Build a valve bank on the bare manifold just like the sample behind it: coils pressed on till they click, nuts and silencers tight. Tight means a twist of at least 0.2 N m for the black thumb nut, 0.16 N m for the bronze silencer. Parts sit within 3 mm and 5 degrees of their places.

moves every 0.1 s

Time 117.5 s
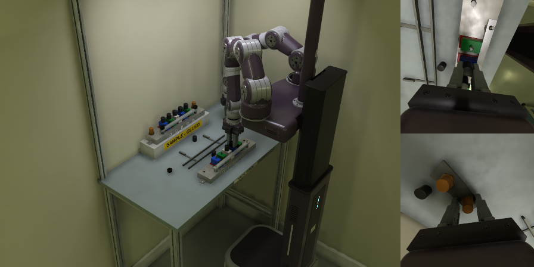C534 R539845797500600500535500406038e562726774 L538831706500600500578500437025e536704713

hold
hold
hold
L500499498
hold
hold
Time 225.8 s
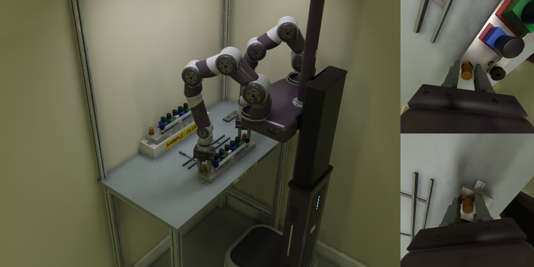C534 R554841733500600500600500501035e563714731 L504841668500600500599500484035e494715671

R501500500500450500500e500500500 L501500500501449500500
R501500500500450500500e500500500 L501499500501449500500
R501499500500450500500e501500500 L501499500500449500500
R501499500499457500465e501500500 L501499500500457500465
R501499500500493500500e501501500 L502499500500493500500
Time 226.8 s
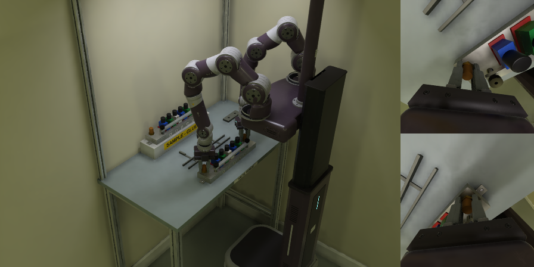C534 R554841733500600501599500514024e563714731 L504841668500600500600500497024e494715671

R500499499500551500500e500500500 L502499500500552500500
R500499499500551500500e500500500 L502499500500552500500
R500500499500552501500e501501500 L502499500500551500500
R500500499501552501500e501501500 L502499500499551500500
R500500500501552500500e501501499 L502499500499552500500
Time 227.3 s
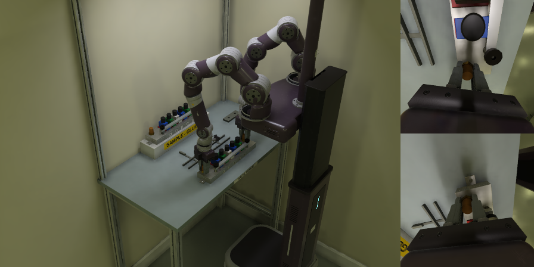C534 R554841733500600500566500425024e564714731 L504841668500600500553500415024e494715671

R500500500500551501500e500500501 L502499500499552500500
R500500500500551501500 L502499500499551500500
R499500500501551500500 L502499500499551500500
R499500500501551500500 L502499500499551501500
R499500500501551501500 L502499499499551501500
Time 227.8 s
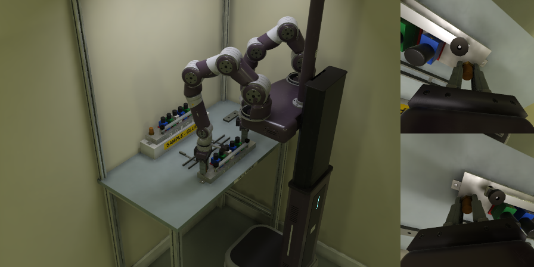C534 R554841733501600500474500403024e563714731 L504841668500600501458501409024e494715671

R499500500501551501500 L502499499499551500500
R500500501501551501500 L502499499499551500500
R500500501501551501500 L502499499499551501500
R500500501501551500500 L502499499499551501500
R500500501501551500500 L502499499499551501500
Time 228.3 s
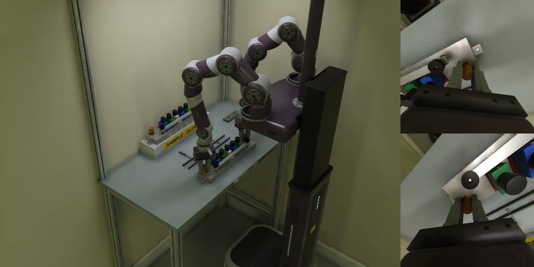C534 R554841733500600500405500468024e564714731 L504841668501600501401501484024e494715671

R500500501501552500500e491499501 L502499499499551501500
R500500501501552500500 L502499499499551501500
R500500501501551501500 L502499499499552501500
R501500501501551500500e496500500 L502499499499552501500
R501500501501551500500e496500500 L502499499500551501500
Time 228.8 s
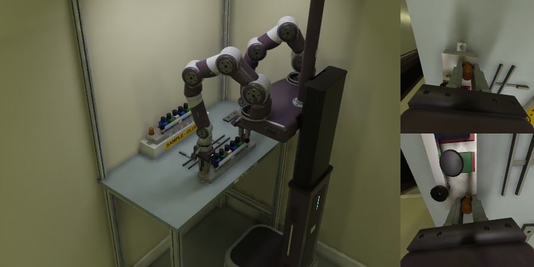C534 R554841733500600499421501562024e564714731 L504841668501600500433500574024e494715671

R501500501502551500500e498500500 L502499499500551501500
R501500501502548500500e498500500 L502499499499548501500
R501500501501529500500e498500499 L502499499500529501500
R501500501501510500500e499500499 L502499500500510501500
Re499501500
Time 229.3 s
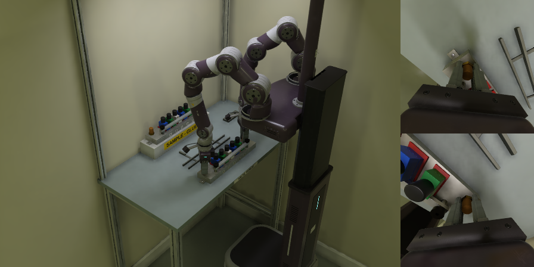C534 R554841733500600499475501597024e563714731 L504841668500600500492500600024e494715671

Re499500499
Re499500499
Re499500499
Re499500499
Re481499501
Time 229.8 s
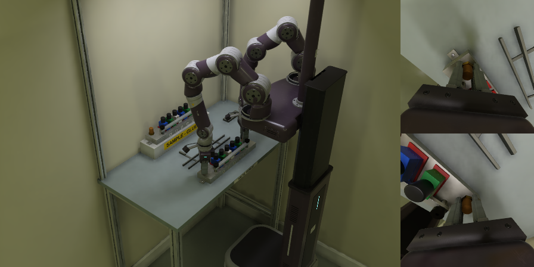C534 R554841733500600499475501597024e563714731 L504841668500600500492500600024e494715671

Re481499501
hold
hold
R501499500501478500511 L502499500500478500511
R501499500501456500500 L502499500500456500500
R502500500500449500500 L501499500500449500500
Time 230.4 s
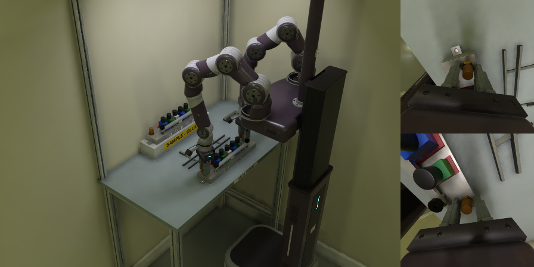C534 R554841733500600500437500578035e563714731 L504841668500600500452500587035e494715671

R502500500499449500500 L500499500500448500500
R502499500499449500500 L500499500501449500500
R502499500500450500500 L501499500501449500500
R501500500500450500500 L501499500500449500500
R501500500500450500500 L501499500500449500500
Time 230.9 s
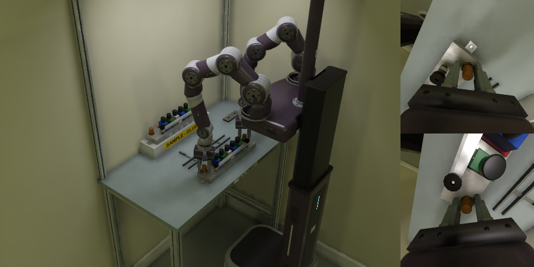C534 R554841733500600500400500490035e563714731 L504841668500600500400500507035e494715671

R501499500500450500500 L501499500500449500500
R501499500499450500500 L501499500500450500500
R501499500499450500500 L502499500501449500500
R501499500500450500500e497500501 L502499500501449500500
R502500499500450500500e496500500 L501499500501449500500
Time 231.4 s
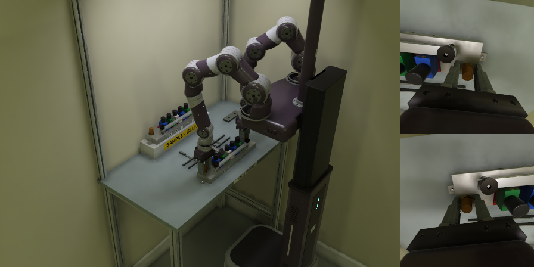C534 R554841733500600500453500412035e562714731 L504841668500600500439500421035e494715671

R501500500500450500500 L500500500501449500500
R501499500500449500500 L501499500500449499500
R502498500500450500500 L502499500500450499500
R502500500500450500500 L502499500501450500500
R501500500500450500500 L501499500501449500500
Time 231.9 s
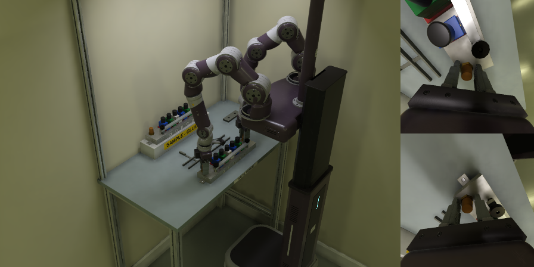C534 R554841733500600500548500412035e563714731 L504841668500600500532500405035e494715671

R501499500500450500500 L501499500500449500500
R501499500500450500500 L501499500500449500500
R501499500499450500500 L501499500500449500500
R501499500499450500500 L501499500501449500500
R501500500500450500500 L501499500501450500500
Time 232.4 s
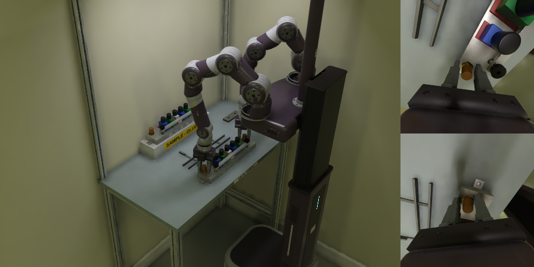C534 R554841733500600500600500490035e563714731 L504841668500600500596500474035e494715671

R502500500500450501500 L501499500500450500500
R501499500500450501500 L501499500500449500500
R500499500500450500500 L502499500500449500500
R502499500500450500500 L501499500500449500500
R501499500499457500465 L501499500500456501465
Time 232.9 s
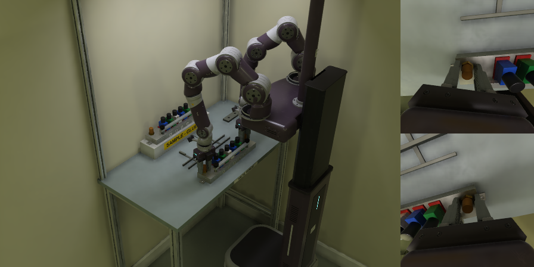C534 R554841733500600500564500577035e563714731 L504841668500600500576500565035e494715671

R501499500500493500500 L501499500500493501500
R501500500500532500500 L501499500500532500500
R501500499500550501500 L501499501500549500500
R501500499500553501500 L501499501500552500500
R501500499500552500500 L502499501500552500500
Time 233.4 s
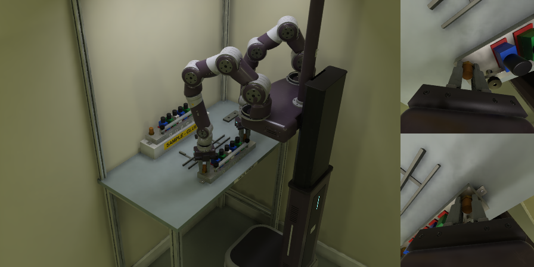C534 R554841733500600500597500523024e564714731 L504841668500600500600500507024e494715671

R500500499500552500500 L502499501500553500500
R500500499500553500500 L502499501500553500500
R500500499500553500500 L502499501500552500500
R500500499500552500500 L502499501500552500500
R500500499500552501500 L503499501500553500500
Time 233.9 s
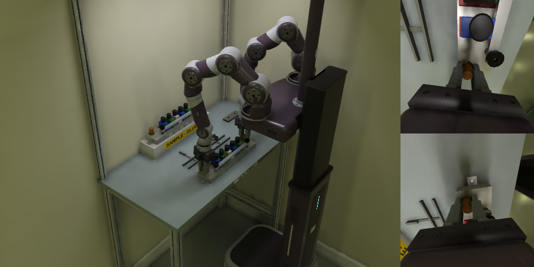C534 R554841733500600500573500432024e563714731 L504841668500600500561500421024e494715671

R500500499500553501500 L503499500500553500500
R500500499500553500500 L503499500499553500500
R500500500501552500500 L503499500499552500500
R500500500501552500500 L503499500500552500500
R500500500501553501500 L503500500499552500500
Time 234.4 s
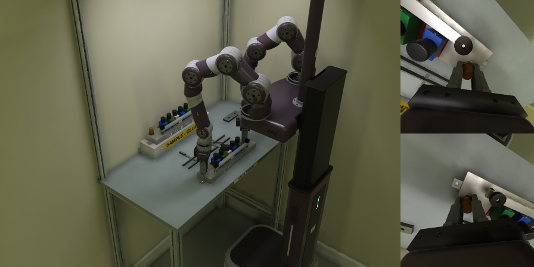C534 R554841733500600500483500401024e563714731 L504841668500600500467500405024e494715671

R500500500501552501500e501500500 L503500499499552500500
R500500500501552500500 L503499499499553500500
R500500500501552500500 L503499499499553500500
R500500500501551501500 L503499499499552501500
R500500500501551501500 L503499499499552501500
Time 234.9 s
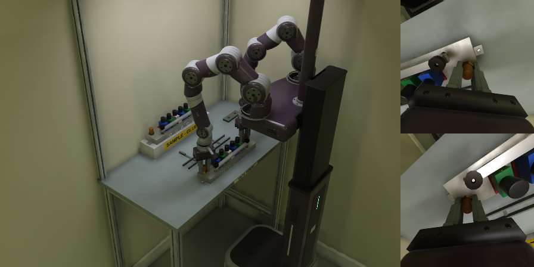C534 R554841733500600500408500460024e563714731 L504841668500600501403500475024e494715671

R500500501501551500500 L502500499499552501500
R500500501501551500500 L502500498499552501500
R500500501501552501500 L502500498499552501500
R500500501501552500500 L502500498499552501500
R501500501501551500500 L502500499499553501500
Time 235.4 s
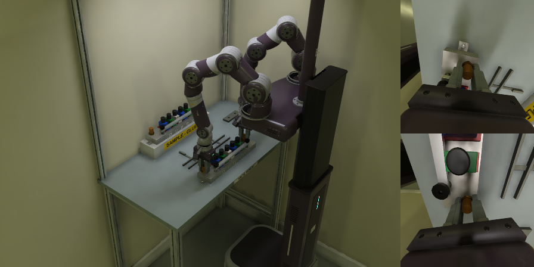C534 R554841733500600499416500554024e563714731 L504841668501600500425500567024e494715671

R501500501501551500500 L501499499499552501500
R501500501501552500500 L501499499499552501500
R501500500502548500500 L501500499500548501500
R501500500501529500500 L501499499500530501500
R501500500501509500500
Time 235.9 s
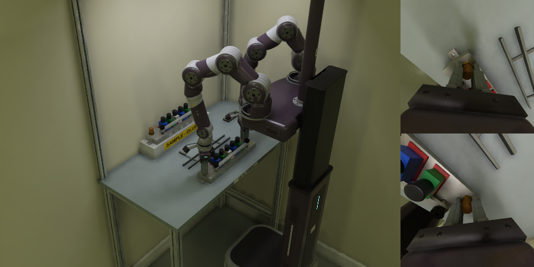C534 R554841733500600500476500597024e563714731 L504841668501600500492500600024e494715671

hold
hold
R501499500500478500511 L501499499500477500511
R501499500500457500500 L501499499500454500500
R501500500500451500500 L501499499500447500500
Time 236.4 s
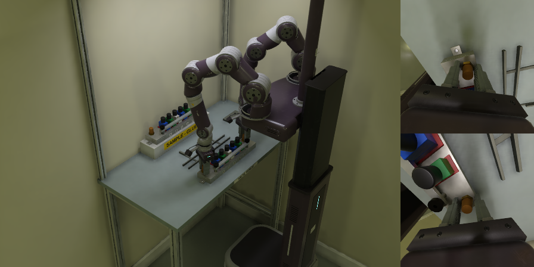C534 R554841733500600500439500579035e563714731 L504841668501600500450500587035e494715671

R501500500500450500500 L501499500500446500500
R501499500500450500500 L501500500500446500500
R501499500499451500500 L501500500500447500500
R501500500499451500500 L501499500500447500500
R502499500500452500500 L501498501500447500500
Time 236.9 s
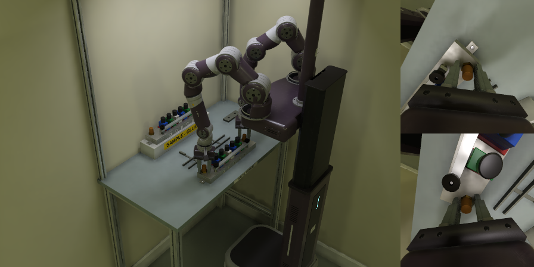C534 R554841733500600500400500495035e563714731 L504841668500600500400500502035e494715671

R502499500500452500500 L501499501500447500500
R501500500499451500500 L501499500501447500500
R501500500499451500500 L502499499501447500500
R501499500500451500500 L502499500500446500500
R501499500500452500500 L501499500500446500500
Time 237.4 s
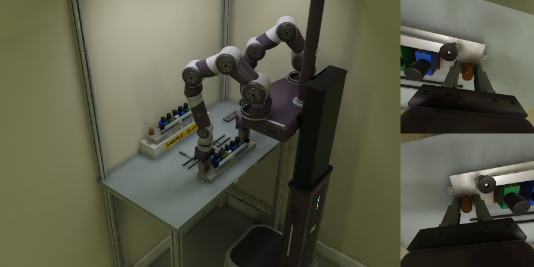C534 R554841733500600500447500415035e562714731 L504841668500600500448500415035e494715671

R502499500500451500500 L501499500501447500500
R501499500500451500500 L501499500501447500500
R501499500500451500500 L501499500501447500500
R502499500500452500500 L501499500501447500500
R501499500500452500500 L502499500500447500500
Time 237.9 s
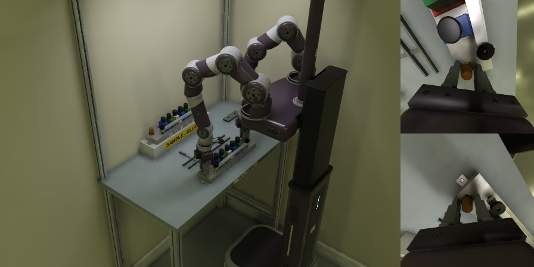C534 R554841733500600500538500408035e563714731 L504841668500600500546500411035e494715671

R501500500500451500500 L501499500500447500500
R501500500500451500500 L501499500501447500500
R501499500500451500500 L501499500501446500500
R501499500500458500465 L501499500501454500465
R501499500500493500500 L501499500500492500500
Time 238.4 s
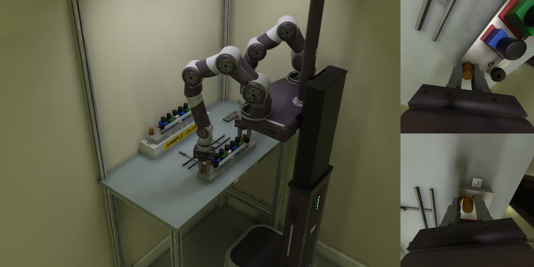C534 R554841733501600501594500465025e563714731 L504841668500600500598500479024e494715671

R501499500500530501500e501501500 L502500500500533500500
R500499500500545501500e502500500 L502500500500551500500
R500499500500548500500 L502500500499554500500
R500499500500548500500 L502500500499554501500
R500499500500548501500 L502500500500554500500
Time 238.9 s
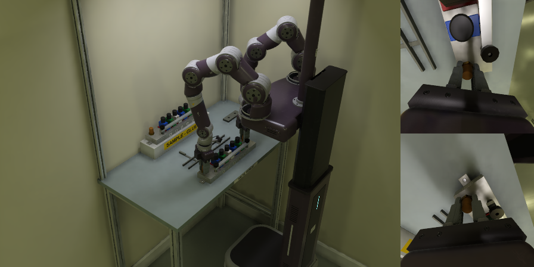C534 R554841733500600500536500407024e563714731 L504841668500600500540500408024e494715671

R500499500501547501500 L502500500500554500500
R500499500501547500500 L502499500500554500500
R500499500500547501500 L502499500499554500500
R500499500500547501500 L502500500499554500500
R500499500501547500500 L502500500500553500500
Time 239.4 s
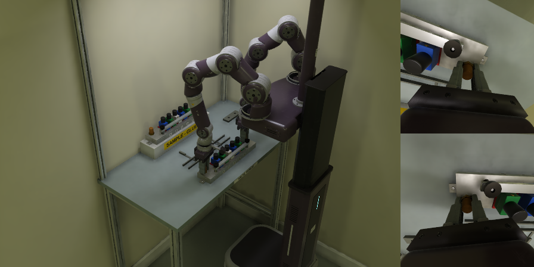C534 R554841733500600500448500415024e565714731 L504841668500600500442500419024e494715671

R500499500501546500500 L502500499499553500500
R500499500501546501500 L502500499499554501500
R500499500501545501500 L502499500500552501500
R500499500501537501500e499500500 L502499500499540500500
R500499500501528501500 L502499499499529500500
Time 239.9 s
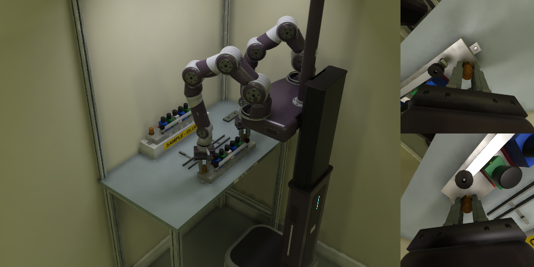C534 R554841733500600500403500478024e563714731 L504841668500600500400500494024e494715671

R500499500500524500500e497500501 L502499499500525501500
R500499500500523500500e498500501 L502499499499524501500
R500499500501523501500e499500500 L502499499499524500500
R500499500501523501500e498500500 L502499500500522500500
R501499500500494500500 L501499500500493500500
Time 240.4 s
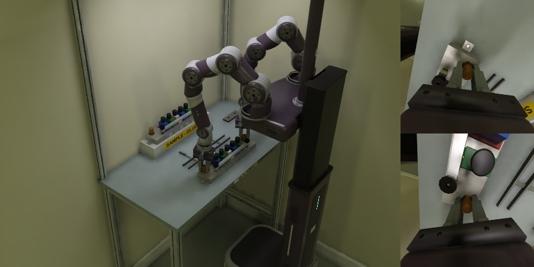C534 R554841733500600500401500515024e563714731 L504841668500600500406500533024e494715671

hold
hold
L501499499500500500500
hold
L501499499500502500500
L501499500500508500500
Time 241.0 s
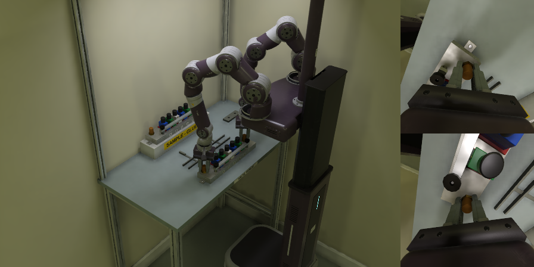C534 R554841733500600500400500505024e563714731 L504841668500600500403500523024e494715671

L501499500500513500500
L501499500500516500500
L501499500500516501500
L501499499500516501500
L501499499500515500500
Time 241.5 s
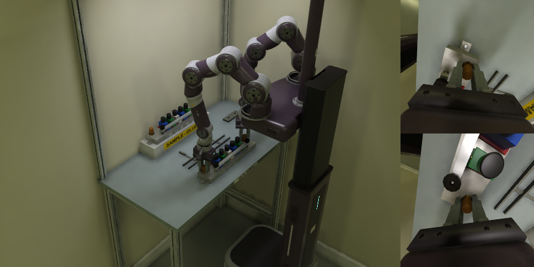C534 R554841733500600500400500505024e563714731 L504841668500600501413500549024e494715671

L501499500500511500500
R501499500500500500500 L501499500500497500500
hold
hold
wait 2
R501499500500501500500 L501499500500501500500
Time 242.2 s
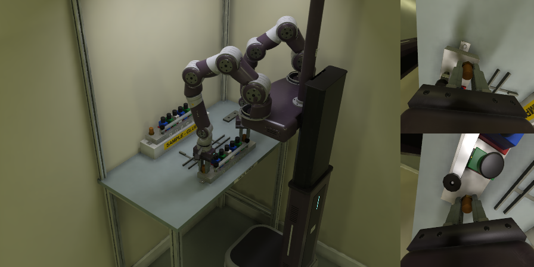C534 R554841733500600500400500505024e563714731 L504841668500600501415500552024e494715671

R501499500500502500500 L501499500500503500500
R501499500500503500500 L501499500500503500500
R501499500500503500500 L501499500500503500500
hold
hold
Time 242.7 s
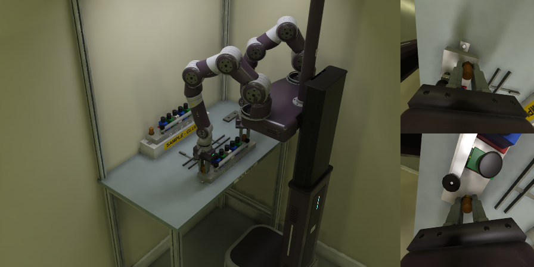C534 R554841733500600500400500507024e563714731 L504841668501600501416500555024e494715671

hold
R501499500500501500511 L501499500500501500511
hold
hold
hold
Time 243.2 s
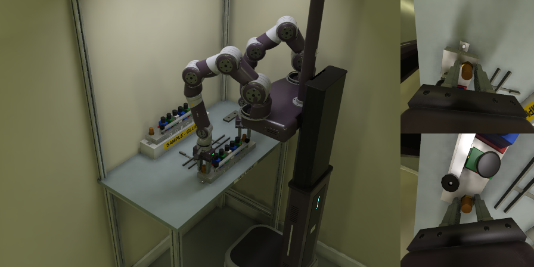C534 R554841733500600500400500508035e563714731 L504841668501600501417500555035e494715671

R502496500 L502495500
R502489500501500500500 L502489499
R502479501 L501478499
R503468501500500500500 L499467498499500501500
R505460505499500500500 L496459496
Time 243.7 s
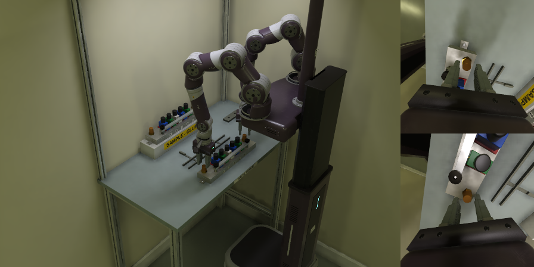C534 R554829733500600500400500508035e562705731 L503830667500600500417500555035e496705670

R508456510 L492454493
R512459516500500500525 L486458488500500500525
R516468523 L479467483
R516480523 L478479483
R512492518 L483490487e495491487
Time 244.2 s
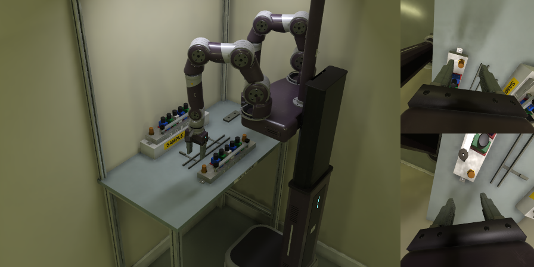C534 R561812744499600500400499508060e570686739 L494812660499600501417499555060e499685660

R508498511 L489497492
hold
L500499499
hold
hold
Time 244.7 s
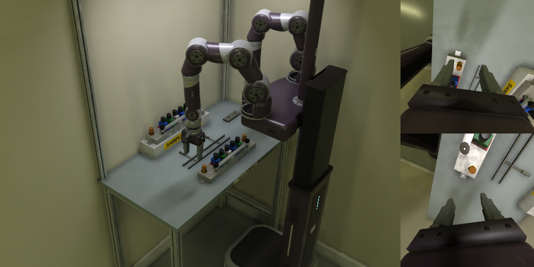C534 R562812745500600500400500508060e570685742 L492812658500600500417500555060e498685657

hold
hold
hold
hold
hold
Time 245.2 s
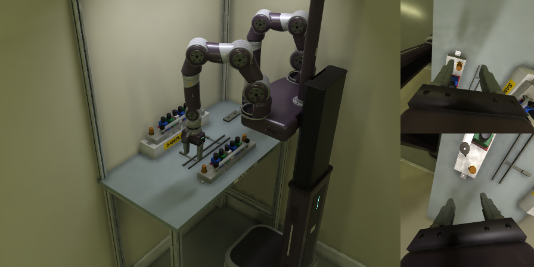C534 R562812745500600500400500508060e570685742 L492812658500600500417500555060e498685658

hold
hold
hold
hold
hold
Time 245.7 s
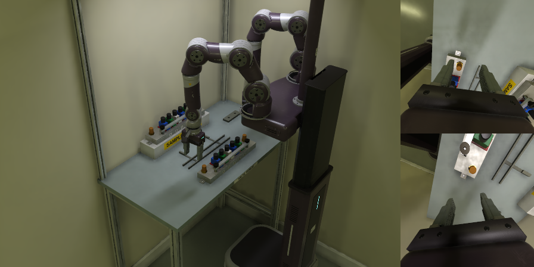C534 R562812745500600500400500508060e570685742 L492812658500600500417500555060e498685658

done
